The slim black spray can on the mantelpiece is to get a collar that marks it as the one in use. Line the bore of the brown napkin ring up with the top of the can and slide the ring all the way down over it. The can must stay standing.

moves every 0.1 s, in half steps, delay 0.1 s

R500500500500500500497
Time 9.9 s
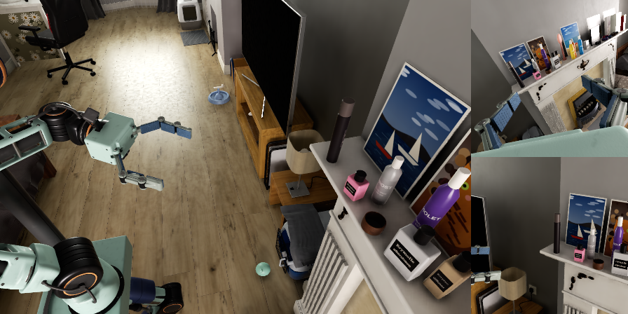C544 R471609356595517473471506404138e358596300

R506502498501500502500
R517502496501500504487
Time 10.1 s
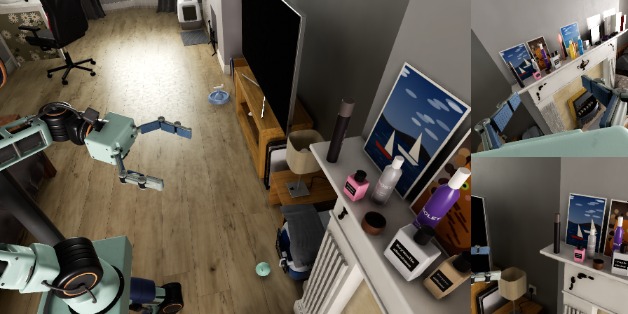C544 R472609356595518473471507404135e358596301

R536504492501498509500
R556506490503498515483
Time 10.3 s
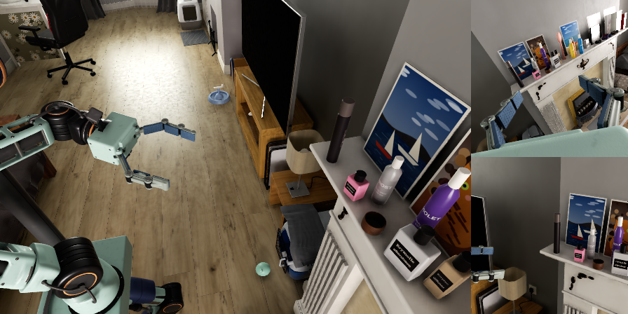C544 R477609355594522473472506404123e360595301

R575508485505498521500
R590512482504496524482
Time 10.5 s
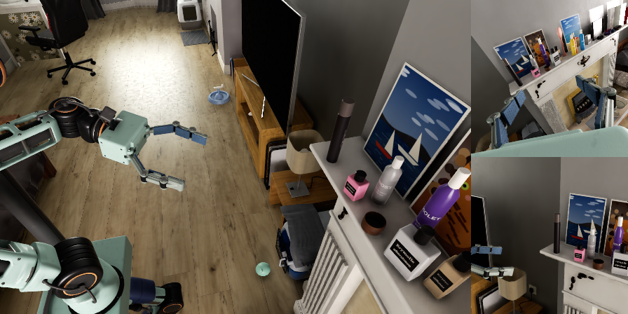C544 R483610353592529474471505404113e364592303

R597512479504496524500
R600512479506496523484
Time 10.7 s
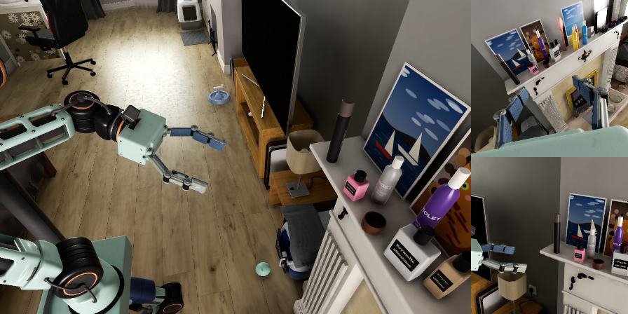C544 R497612351588540476473504404100e370589305

R598510481505496521500
R597510479504496519485
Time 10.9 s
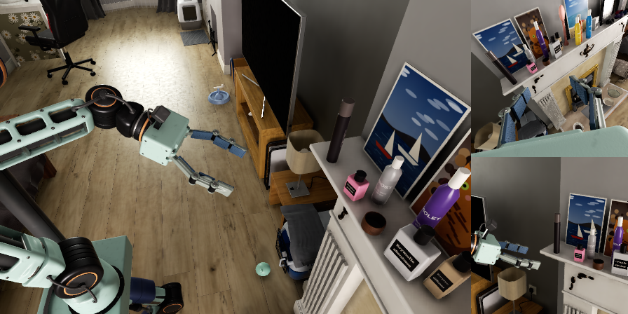C544 R504613349586546478473504404091e377586309

R602510478504496519500
R602510478503496518488
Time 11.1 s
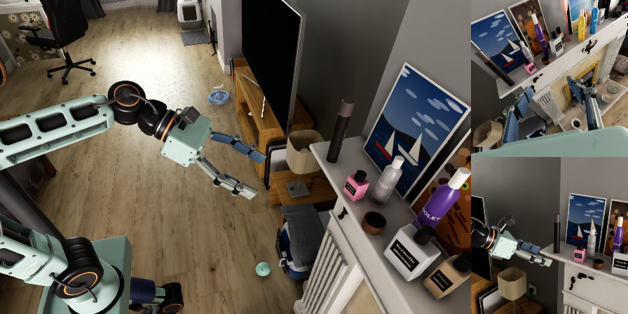C544 R515614347582553480474503403081e384583313

R600510479503498518500
R600512479503498515492
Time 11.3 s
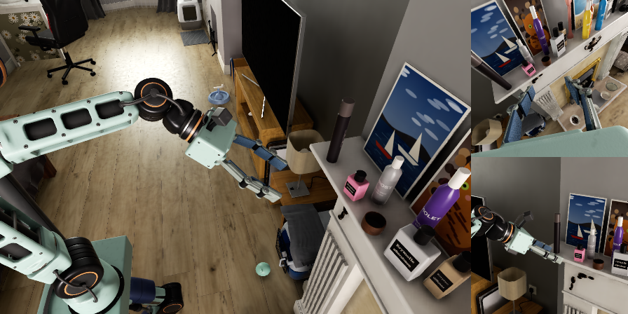C544 R526615345578559481475502403074e393581319

R602512478502496513500
R601510477501496512494
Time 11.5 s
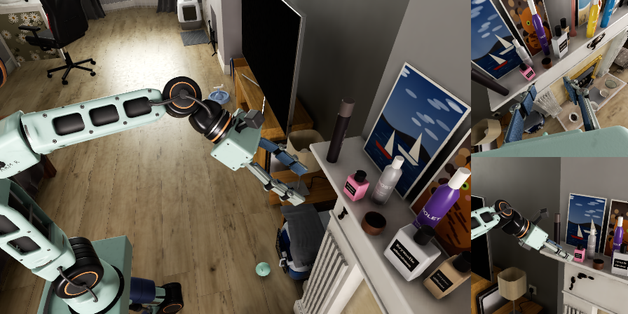C544 R537617343575564482476501403068e403580325

R597514479501498509500
R598524481500498507500
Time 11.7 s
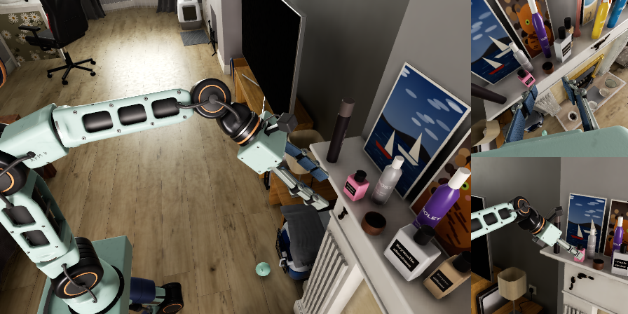C544 R548618341572567483476501403063e413581332

R588532480500498507500
R572536484501498504500
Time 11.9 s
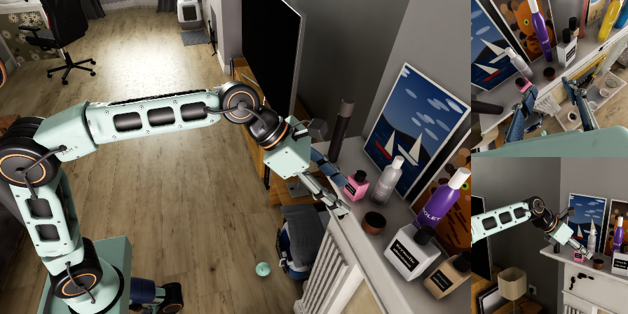C544 R558622339570570484477500403063e423584337

R550530487501498502500
R530522494
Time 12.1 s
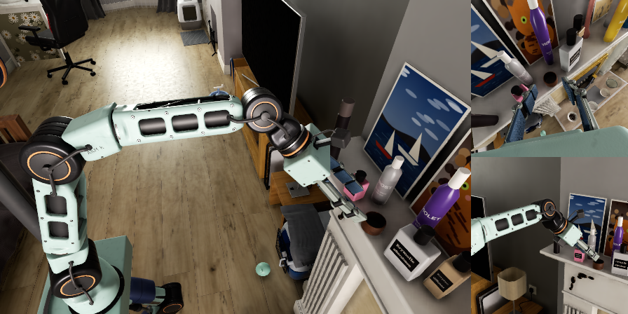C544 R564625337569571484478500403063e429585338

R515514497500500500500
hold
